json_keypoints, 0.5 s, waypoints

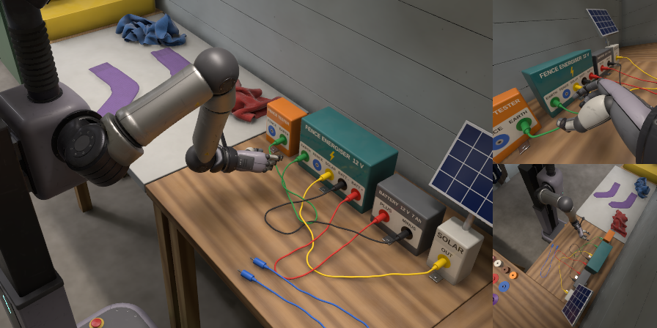R 514 -177 100, 87 26 -42, 31 -95 7, 30, tips 13 10 105, 12 69 105, 6 36 63, -8 34 56. Base. Camera -262 -984 974, 51 59 -63, 76 -65 0
{"arm": {"points": [410.2, -207.4, 150.8, 506.6, -153.0, 98.1, 522.2, -200.5, 101.5], "thumb": [12.7, 10.0, 104.5], "index": [12.4, 69.2, 105.0], "middle": [5.5, 36.2, 62.7], "ring": [-8.5, 33.8, 55.6]}, "base": [0.0, 0.0, 0.000]}

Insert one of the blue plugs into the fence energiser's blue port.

{"arm": {"points": [377.7, -346.0, 163.5, 419.4, -252.2, 96.6, 460.5, -280.7, 101.1], "thumb": [13.0, 10.3, 104.5], "index": [12.3, 69.0, 105.0], "middle": [5.5, 36.2, 62.6], "ring": [-8.5, 34.3, 55.2]}, "base": [0.2, 0.0, 0.000]}
